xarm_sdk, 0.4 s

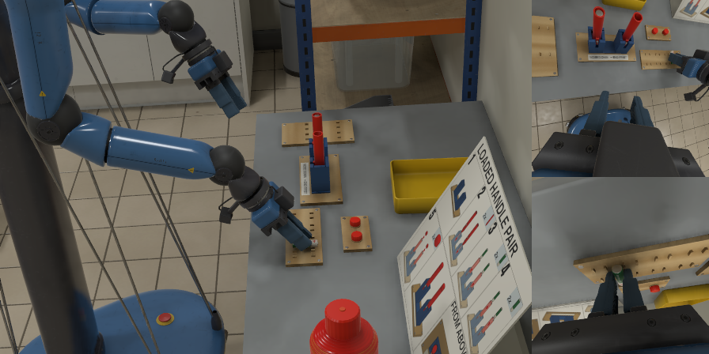R 471 -218 27, 60 -2 -80, 2 100 0, 14. L 340 55 179, 49 -30 -82, -27 -94 19, 36. Base. Camera 509 -1600 1075, -6 84 -54, 100 2 -8
right.set_servo_cartesian([470.6, -217.9, 26.7, -179.7, 37.1, 178.8])
right.set_gripper_position(125)
left.set_servo_cartesian([339.7, 55.2, 179.2, 166.9, -32.9, -8.8])
left.set_gripper_position(326)
base.move(0.0, 0.0, 0.0)

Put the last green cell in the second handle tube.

right.set_servo_cartesian([470.5, -218.0, 31.6, -180.8, 36.5, 177.4])
right.set_gripper_position(0)
left.set_servo_cartesian([339.6, 55.1, 179.4, 166.9, -32.9, -8.8])
base.move(0.1, 0.0, 0.0)
